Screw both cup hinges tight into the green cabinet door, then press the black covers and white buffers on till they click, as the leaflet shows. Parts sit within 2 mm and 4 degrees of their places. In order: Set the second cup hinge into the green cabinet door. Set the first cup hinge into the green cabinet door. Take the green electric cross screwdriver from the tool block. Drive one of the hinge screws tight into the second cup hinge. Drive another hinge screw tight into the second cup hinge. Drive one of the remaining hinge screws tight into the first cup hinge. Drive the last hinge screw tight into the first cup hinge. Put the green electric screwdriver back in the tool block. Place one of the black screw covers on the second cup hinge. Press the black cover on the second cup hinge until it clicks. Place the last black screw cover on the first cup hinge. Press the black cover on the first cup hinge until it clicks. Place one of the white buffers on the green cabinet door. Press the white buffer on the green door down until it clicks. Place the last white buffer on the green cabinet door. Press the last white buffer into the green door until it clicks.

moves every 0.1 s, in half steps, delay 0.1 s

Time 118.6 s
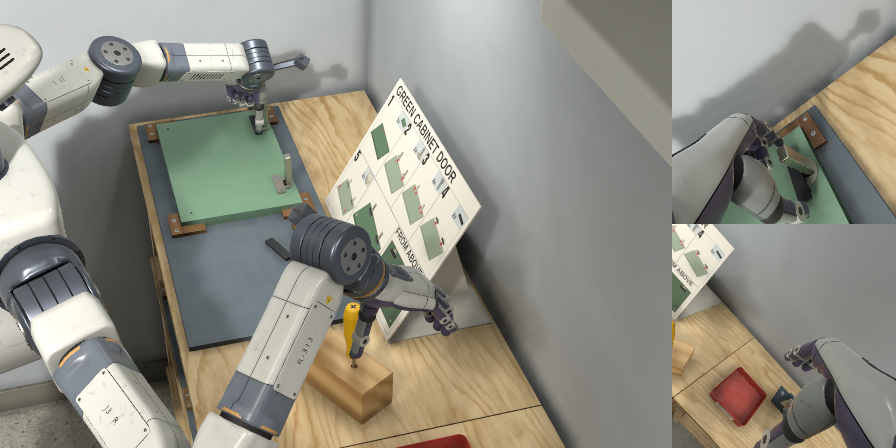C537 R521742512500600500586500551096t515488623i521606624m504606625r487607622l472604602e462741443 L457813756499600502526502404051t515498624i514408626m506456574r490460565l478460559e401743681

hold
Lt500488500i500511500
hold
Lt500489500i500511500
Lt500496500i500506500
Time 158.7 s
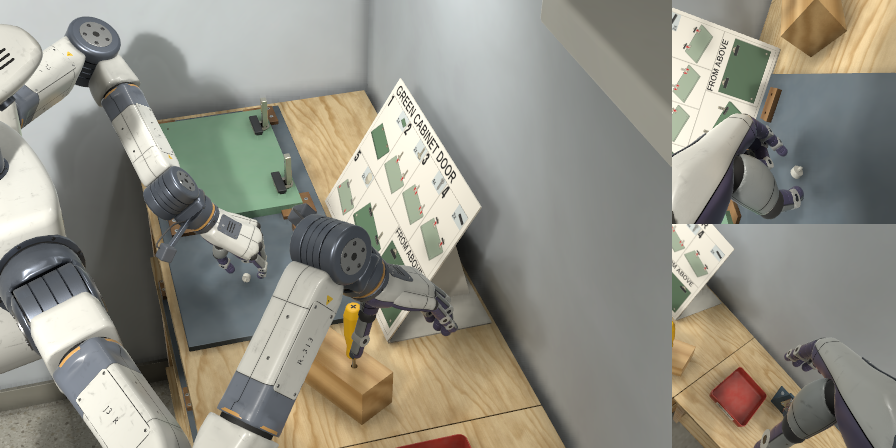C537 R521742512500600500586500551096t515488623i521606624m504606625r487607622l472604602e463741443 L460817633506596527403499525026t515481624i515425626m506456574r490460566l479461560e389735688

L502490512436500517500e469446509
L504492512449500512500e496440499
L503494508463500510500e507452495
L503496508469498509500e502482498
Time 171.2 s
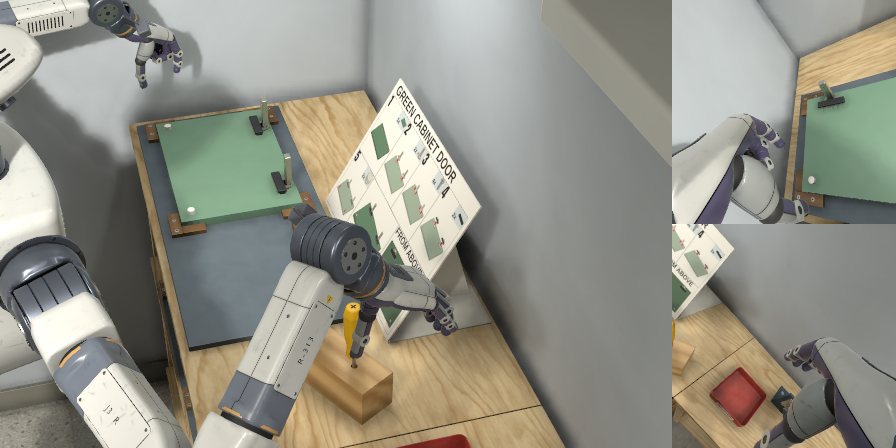C537 R521742512500600500586500551096t515488623i521606624m504606625r487607622l472604602e463741443 L411782746500600500430500429047t515496624i515411625m506457574r490460566l478461560e322732687

hold
hold
hold
hold
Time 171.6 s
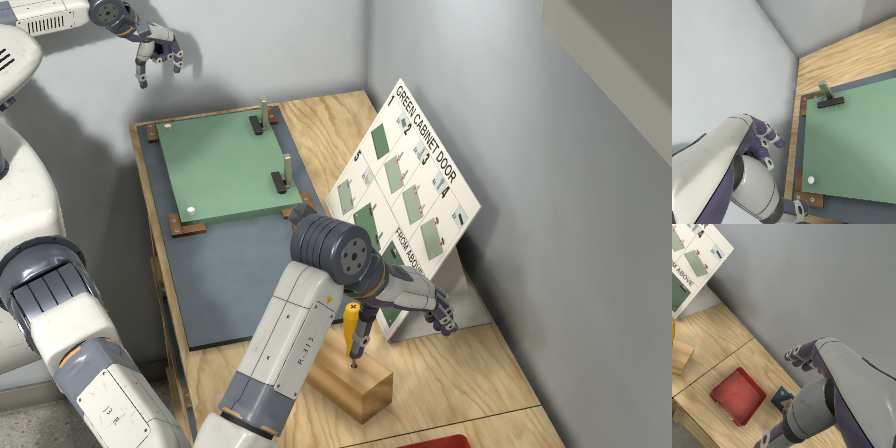C537 R521742512500600500586500551096t515488623i521606624m504606625r487607622l472604602e463741443 L411782746500600500430500429047t515496624i515411625m506457574r490460566l478461560e322732687

hold
hold
hold
hold
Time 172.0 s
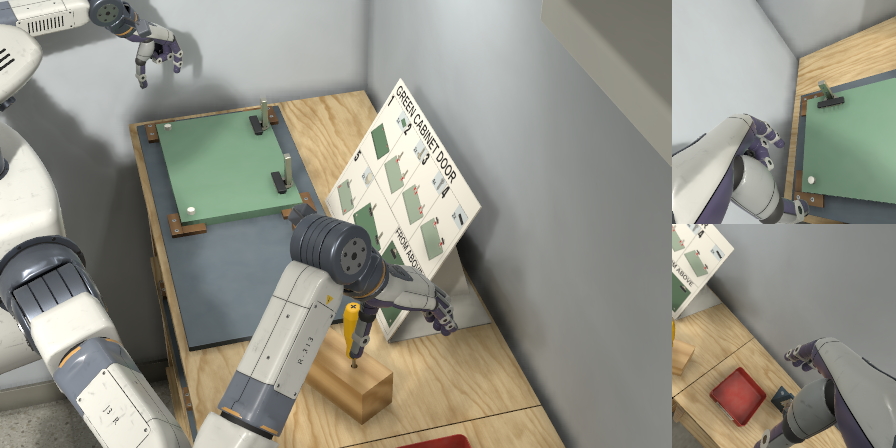C537 R521742512500600500586500551096t515488623i521606624m504606625r487607622l472604602e463741443 L411782746500600500430500429047t515496624i515411625m506457574r490460566l478461560e322732687

done
